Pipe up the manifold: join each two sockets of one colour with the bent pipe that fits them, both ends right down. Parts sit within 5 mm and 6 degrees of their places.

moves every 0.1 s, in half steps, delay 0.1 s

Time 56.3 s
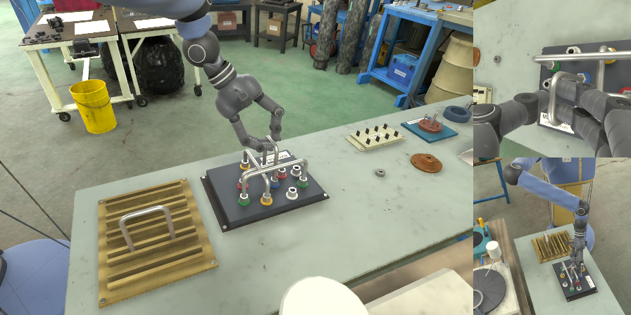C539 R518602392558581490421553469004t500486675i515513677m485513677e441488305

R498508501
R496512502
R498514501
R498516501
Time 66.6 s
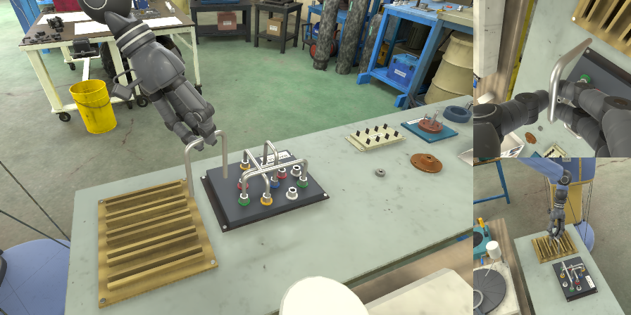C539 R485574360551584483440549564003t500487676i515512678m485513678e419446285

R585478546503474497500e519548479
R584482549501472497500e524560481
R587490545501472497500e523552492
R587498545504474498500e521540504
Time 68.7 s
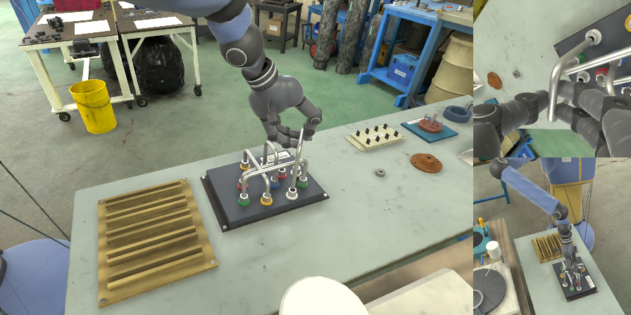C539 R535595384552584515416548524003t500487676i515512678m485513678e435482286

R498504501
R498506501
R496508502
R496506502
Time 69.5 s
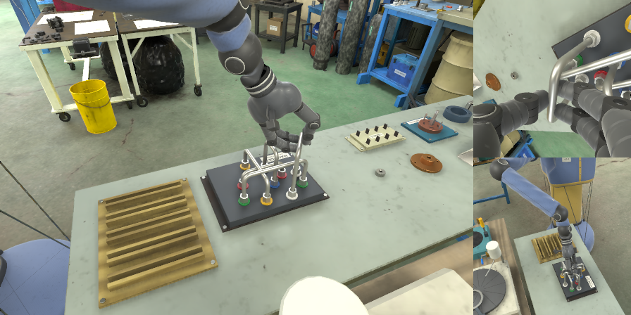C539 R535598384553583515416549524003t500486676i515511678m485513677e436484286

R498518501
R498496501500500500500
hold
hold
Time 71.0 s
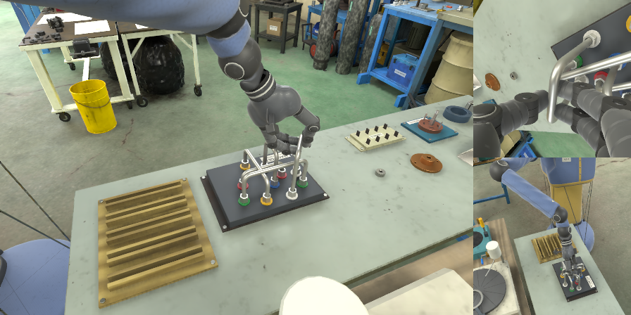C539 R535599384554583516416549524002t500487676i515510678m485513677e436486286

R498524501499500503500
R498524501i500487494
R496514502i500493497m500484494
R494494502t500515493i500490496m500491497
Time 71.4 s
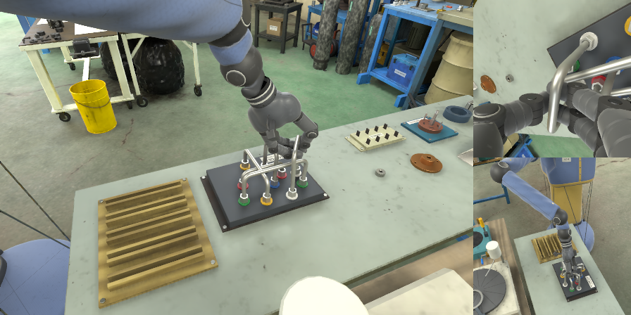C539 R535604384552584515416548524000t500494673i515503675m485505674e437488287

R494484502m500491497
R496484502t500515492i500489495
Rt500515492i500488495m500489496
R499492503m500488495
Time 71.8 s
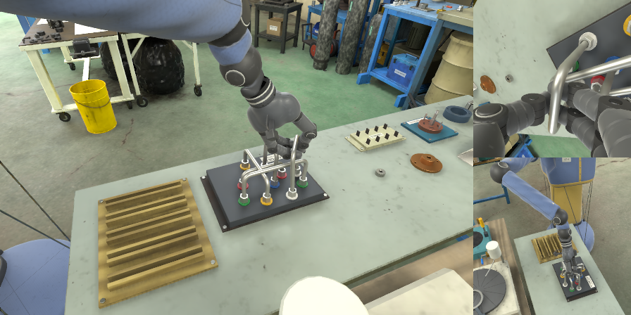C539 R535603384553584515416548524000t500495674i515504675m485506675e436487286

R496496502t500515492
R496496502t500516491i500487494
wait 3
Rt500512494i500492496m500491496
Rt500502499i500500501m500499500
Rt500492502i500508502m500507502
Rt500484502i500515502m500515502
Ri500515502m500515502
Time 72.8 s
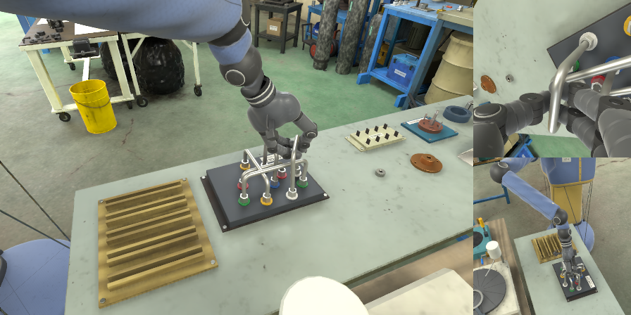C539 R535603384553584515416549524001t500487676i515510677m485512677e436487286

Ri500510501m500509501
Rm500503500
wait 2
Ri500502500
R496496502
R496494502
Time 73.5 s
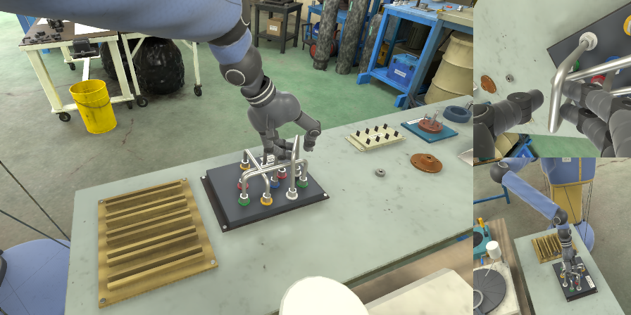C539 R535603384553584515416548524019t500478676i515520678m485520678e436487286

Ri500502501
R496494502i500501500
R496494502i500499500
R496494502i500499500
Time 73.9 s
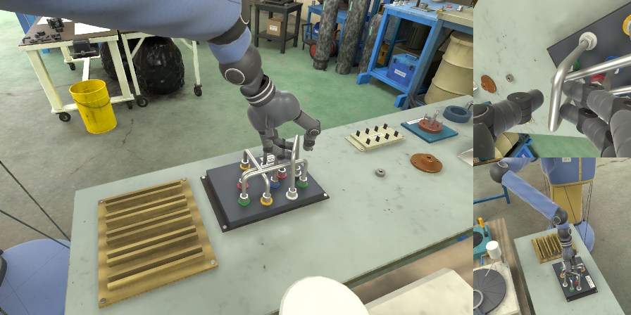C539 R535602384553584515416548524020t500478676i515521678m485520678e436487286

R496494502
hold
hold
hold
R493488503498500501500
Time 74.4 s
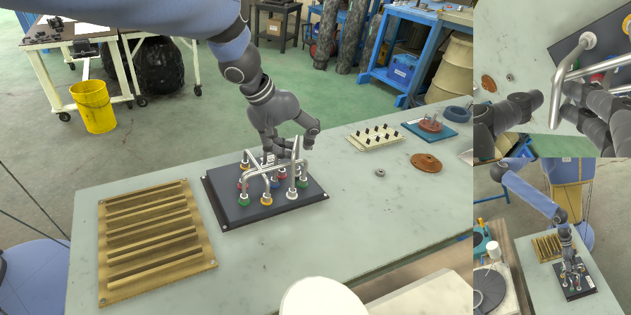C539 R534602384553584515416548524019t500478676i515520678m485520678e436487286

R488478503497502503500
R487470506494504511500
R488466507491504519500
R490458511489506524500
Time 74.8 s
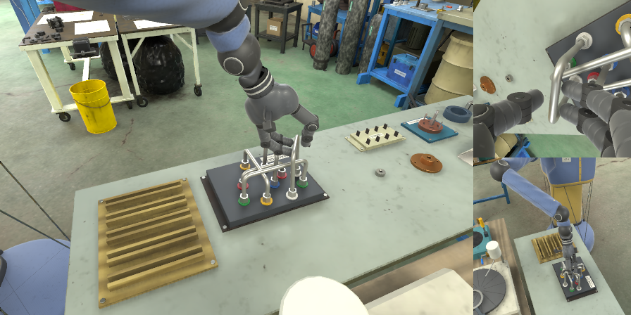C539 R533598384549586513414545524019t500478676i515520678m485520678e436484288

R491454510486508528500
R501458513486508528500
R513468514487508525500
R522488510488508523500
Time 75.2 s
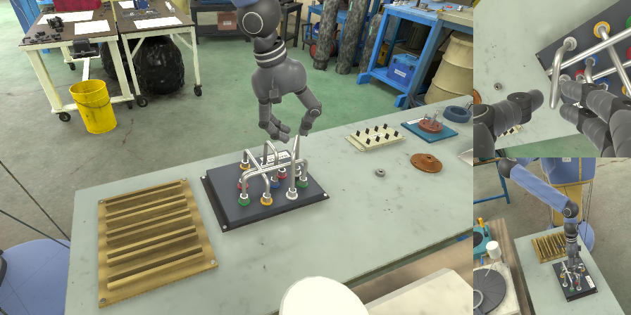C539 R531590386532595503408530525019t500478676i515520678m485520678e438478302

R524506509489506520500t500503500i500496500m500496500
R516512506493504514500t500504500i500495500m500495500
R506512504496502506500t500504500i500495500m500495500e507516543
R498506501t500504500i500495500m500495500e502506521
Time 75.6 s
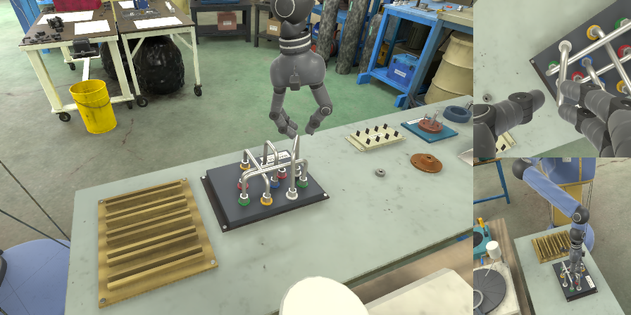C539 R536591388517598496405517527014t500481676i515518678m485518678e441480321

R496498502t500504500i500495500m500495500e503508512
Rt500504500i500495500m500495500
Rt500504500i500495500m500495500
Rt500504500i500495500m500495500
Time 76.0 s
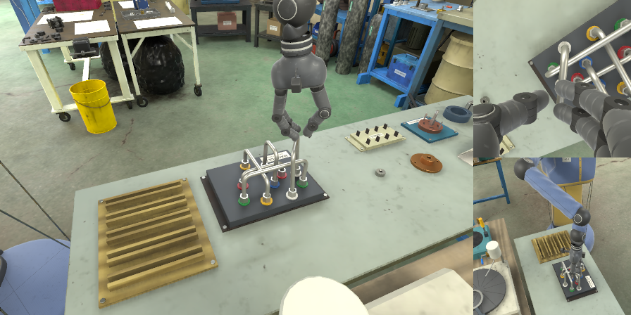C539 R536592388516599495405517527003t500486676i515511678m485511678e442480322

R494500501502502499500t500504500m500496500
R489502500t500502500i500499500m500499500
R487502499504500498500t500505498i500495498m500495498
R487502501504500498500t500512494i500489495m500489495
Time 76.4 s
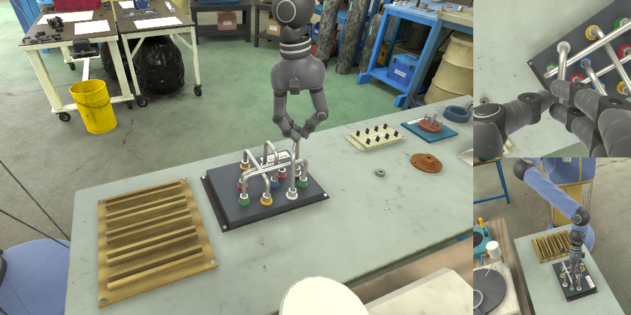C539 R535593388517599496406517528000t500490676i515507678m485507678e442480321

R493504499t500519490i500484492m500484492
R496508502t500516492i500487494m500487494
R501508502t500509496i500492497m500492497
R503506503t500503498i500497499m500497499
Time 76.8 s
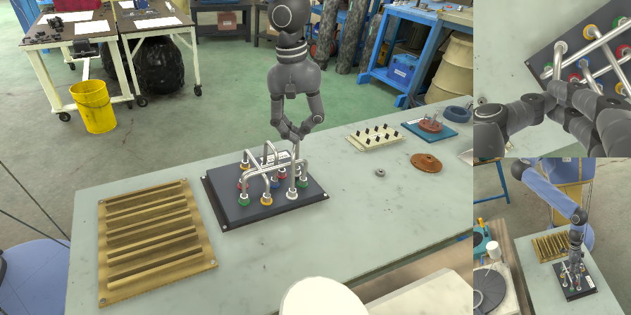C539 R534595388517598497406517529000t500494674i515503676m485503676e442481318

R504508500t500498501i500502501m500502501
R506510499
R508512499t500499500i500502501
R506516499
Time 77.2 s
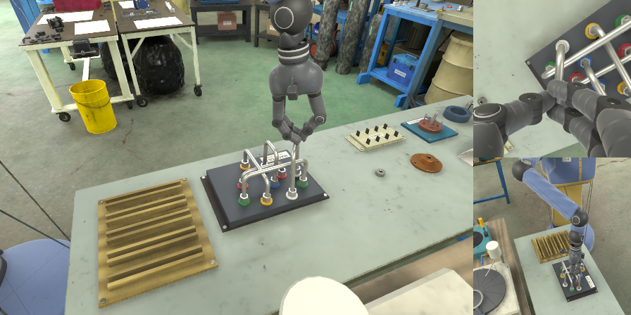C539 R535595388517598497406517529000t500492675i515504676m485504677e442482320

R503518501
R498520501
R494520502i500504502
R494522501
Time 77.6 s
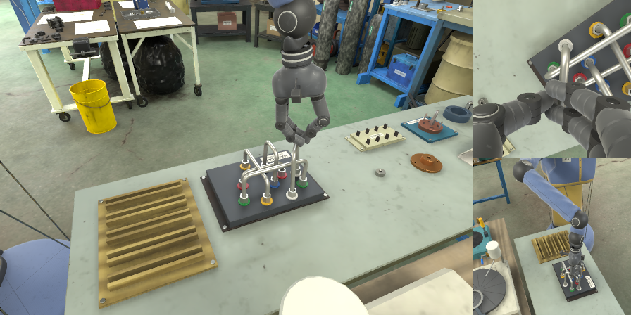C539 R536597388517598497406517529000t500490675i515501675m485502676e442484320

R496524500t500501500
R496528502
R496532502i500506503
R496528500i500507503
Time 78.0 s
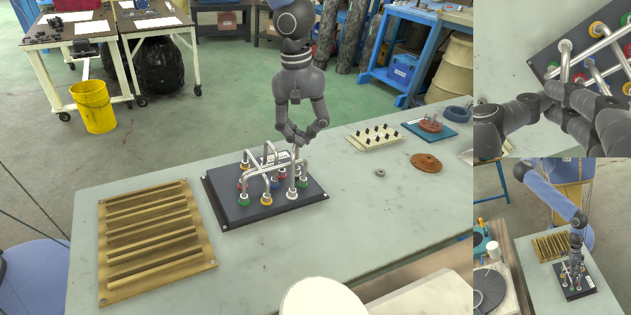C539 R537597388517598497406517529000t500489676i515499674m485500675e443484321

R494520501
R494516501t500502499m500507503
R494510501i500508504
R492506501i500508504
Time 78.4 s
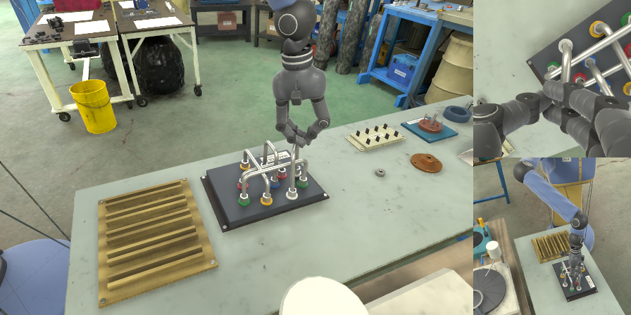C539 R537598388517598497406517529000t500488676i515499674m485500675e443484320

R492504501t500501500
hold
Ri500508503
hold
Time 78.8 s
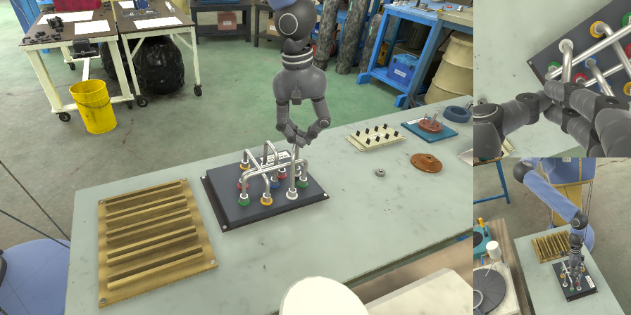C539 R537597388517598497406517529000t500488676i515500674m485500675e442484320

hold
R494496501t500500499
R498488501
R498484501
R494484501
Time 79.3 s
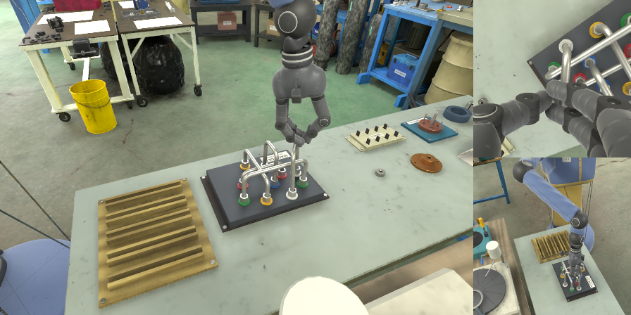C539 R537596388517598497406517529000t500488675i515504676m485504676e442483320

R488486497499500503500t500498501i500506502m500504501
R484488494498500505500t500492501i500511501m500511501
R483492492498500505500t500489502i500514501m500514501
R484494494500498504500t500491501m500512500
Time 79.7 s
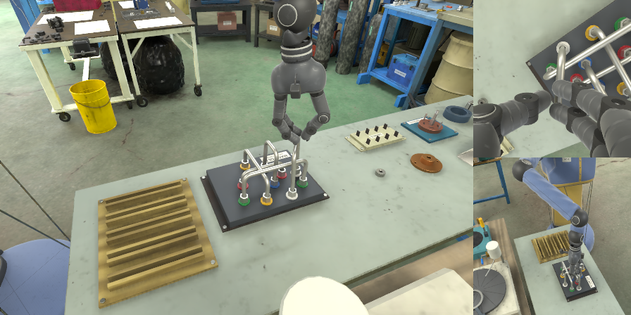C539 R535594387515599497405516529002t500486675i515511678m485510678e442482320

R489496496
Ri500502500m500503500
hold
R497496503498500501500
